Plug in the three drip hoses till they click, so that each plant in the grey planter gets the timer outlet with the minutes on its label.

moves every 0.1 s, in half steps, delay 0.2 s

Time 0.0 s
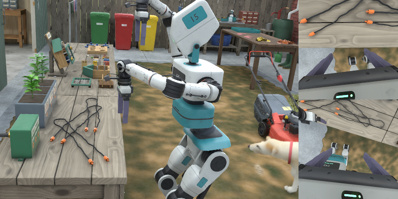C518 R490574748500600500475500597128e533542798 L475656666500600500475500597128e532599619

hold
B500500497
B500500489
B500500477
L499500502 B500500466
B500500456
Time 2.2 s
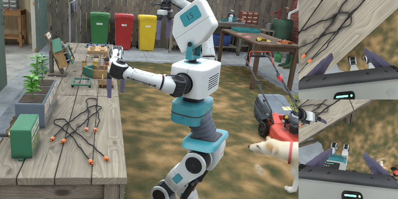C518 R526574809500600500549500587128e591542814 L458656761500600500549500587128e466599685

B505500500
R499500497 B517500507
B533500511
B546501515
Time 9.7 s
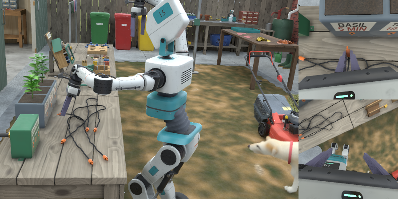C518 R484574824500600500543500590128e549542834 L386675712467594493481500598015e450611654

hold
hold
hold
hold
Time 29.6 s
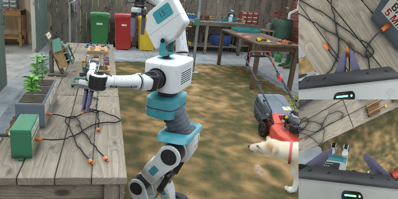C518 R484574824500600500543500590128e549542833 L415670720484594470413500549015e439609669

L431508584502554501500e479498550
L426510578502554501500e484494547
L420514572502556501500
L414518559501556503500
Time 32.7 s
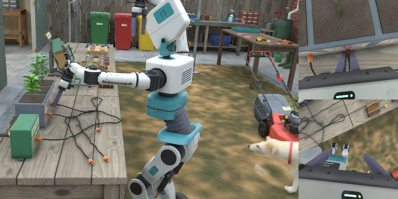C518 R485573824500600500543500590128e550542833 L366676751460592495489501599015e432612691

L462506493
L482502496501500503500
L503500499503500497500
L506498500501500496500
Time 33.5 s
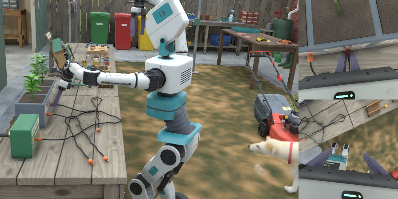C518 R484574824500600500543500590128e549542833 L366676751462592496489500599015e431613690

hold
hold
hold
L506500500
hold
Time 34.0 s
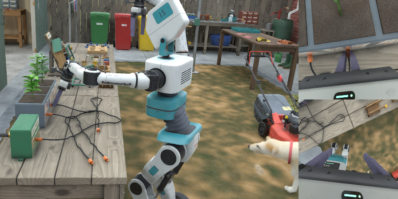C518 R484574824500600500543500590128e550542833 L366676751462592496489500599025e432613690

L502498501
L513484498500498500500
L528470493500496500500
L555462475501482498500e508478471
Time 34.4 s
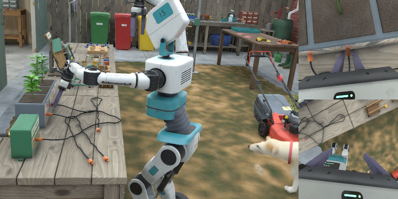C518 R484574824500600500543500590128e550542833 L367676751462593496488500599031e432612690

L579462455501464496500e515472457
L591472438502454494500
L594486429501448492500
L592496424501444492500
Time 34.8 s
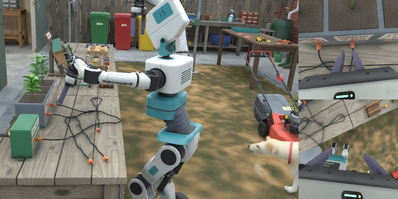C518 R484574824500600500543500590128e549543833 L381668744465593490470499595031e435608680

L591500421502444494500
L593504422505444493500
L593508422505444493500e534502440
L589510421505444493500
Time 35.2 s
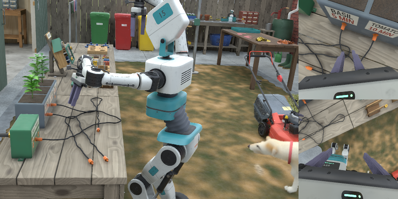C518 R484574824500600500543500590128e549543833 L401667728474595480435499576031e440609668

L589512421504446495500
L589516421504446495500
L588518423504444495500
L586522424506444496500
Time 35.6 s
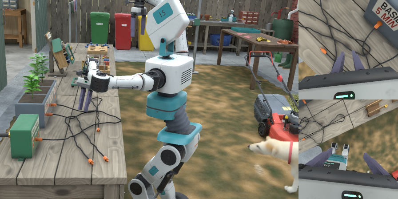C518 R484574824500600500543500590128e549542833 L420669710486596476410498543031e451611653

L579526430506446496500
L560530449505454498500
L535530472503466499500
L515518488501480498500
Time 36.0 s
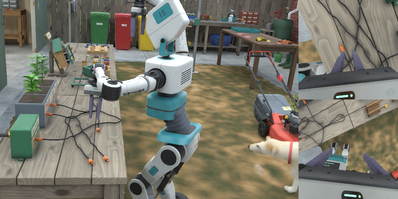C518 R484574824500600500543500590128e549542833 L436673696497597477400499508031e463615641

hold
L501502498
hold
L500504500
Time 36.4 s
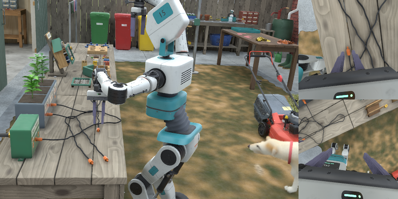C518 R484574824500600500543500590128e549542833 L441677692502598478400500491031e469616638

L499524502500498500500
L499544502
L498544499500498500500
L500532500
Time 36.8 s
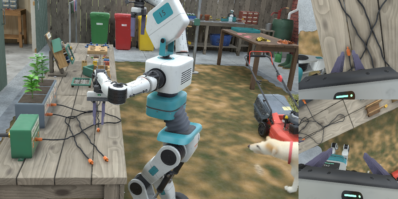C518 R484574824500600500543500590128e549542833 L441680692502598478400500490031e469616638

L499518502
L500512500
hold
hold
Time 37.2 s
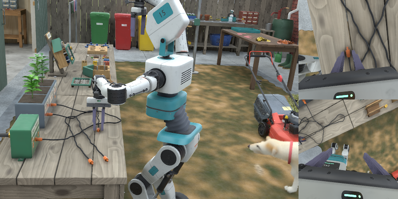C518 R484574824500600500543500590128e549542833 L441687692502598478401500489031e468617638

L500504500500500500470
hold
hold
hold
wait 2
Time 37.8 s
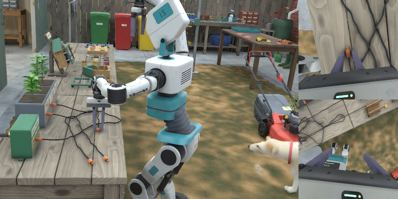C518 R484574824500600500543500590128e550542833 L441687692502598478401500490023e468617638

hold
hold
L499488497500502500500
L496468492500508500500
L486446478500524500500
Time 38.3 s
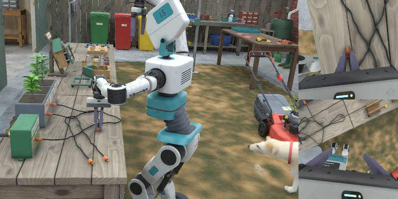C518 R484574824500600500543500590128e550542833 L441686692502598478400500490015e469617638

L473434461500540500500
L463444443500548500500
L454460431498552499500e551510480
L448476425498554499500e549514481
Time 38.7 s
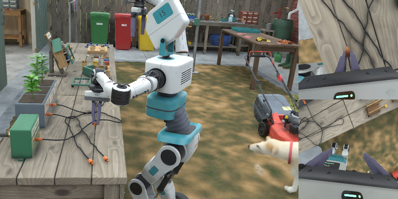C518 R484574824500600500543500590128e549542833 L435674684496598479401500517015e476617634

L445486426498554499500e546514484
L443494425499554502500e540510488
L441500427499554502500e532510492
L438504430497554501500
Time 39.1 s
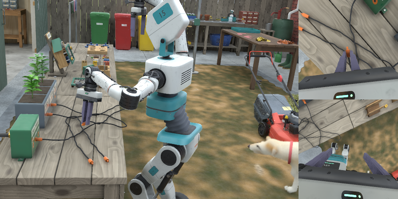C518 R484574824500600500543500590128e549543833 L423670668489598482416500554015e486620631

L434508435497556501500
L430512440499556502500
L426514445499554502500
L422518456499554502500
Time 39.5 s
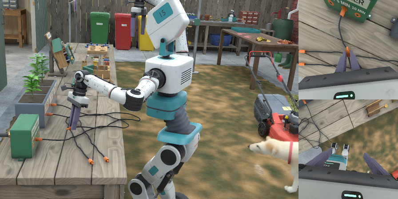C518 R484574824500600500543500590128e550542833 L411672655483598488441500581015e488620630

L422520469497552501500
L434518482497546501500
L454514492499536502500
L477508498499520502500
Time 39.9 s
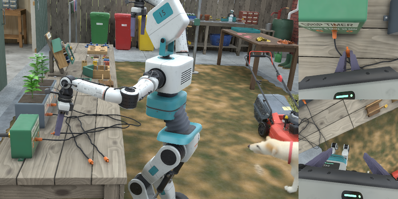C518 R484574824500600500543500590128e550542833 L393676645479598496480500598015e480618632

hold
hold
hold
hold
